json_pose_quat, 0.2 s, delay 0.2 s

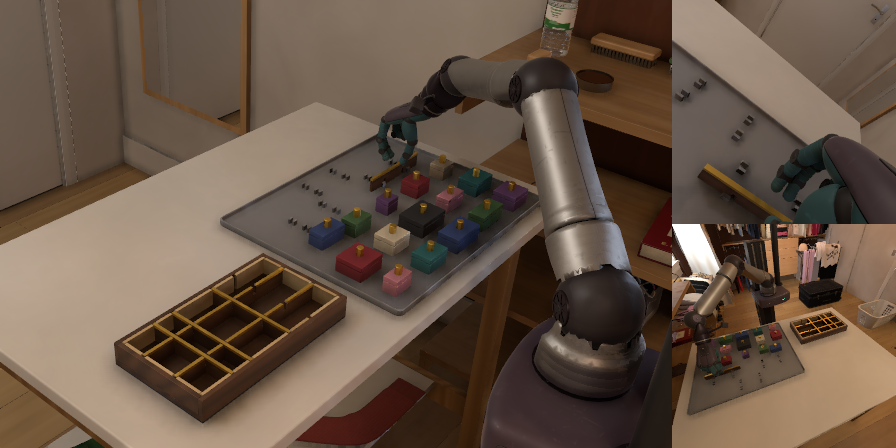R 587 -482 57, 0 1 -100, 99 -14 0, 21, tips 15 29 124, 23 65 126, 6 64 125, -10 40 66, -21 39 60. Base. Camera -55 990 880, 39 -75 -53, -87 -50 6
{"arm": {"position": [0.587, -0.482, 0.057], "rotation": [0.002, -0.755, -0.656, -0.002], "gripper": 0.021, "thumb": [0.015, 0.029, 0.124], "index": [0.023, 0.065, 0.126], "middle": [0.006, 0.064, 0.125], "ring": [-0.010, 0.040, 0.066], "little": [-0.021, 0.039, 0.060]}, "base": [0.000, 0.000, 0.000]}

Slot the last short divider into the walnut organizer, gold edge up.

{"arm": {"position": [0.587, -0.482, 0.036], "rotation": [-0.002, -0.760, -0.650, 0.002], "gripper": 0.006, "thumb": [0.015, 0.036, 0.124], "index": [0.023, 0.055, 0.126], "middle": [0.006, 0.055, 0.126], "little": [-0.021, 0.039, 0.059]}}
